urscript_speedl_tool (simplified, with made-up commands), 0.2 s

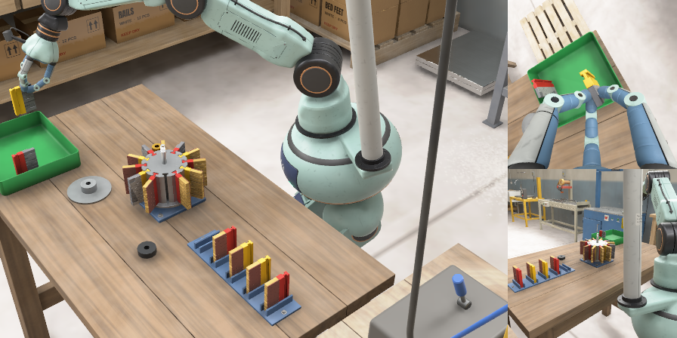R -611 951 1643, -44 86 -25, 28 40 87, 6, tips 0 -9 145, 16 8 146, -6 1 146. Base. Camera 1120, 0 60 80, 100 0 0

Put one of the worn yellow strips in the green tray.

speedl(in_tool([-0.011, 0.005, 0.018, 0.01, -0.03, 0.02]), a=5)
rq_move(255)
set_thumb([0.000, 0.000, 0.000])
set_index([0.000, 0.000, 0.000])
set_middle([0.000, 0.000, 0.000])
set_base([0.000, 0.000, 0.00])
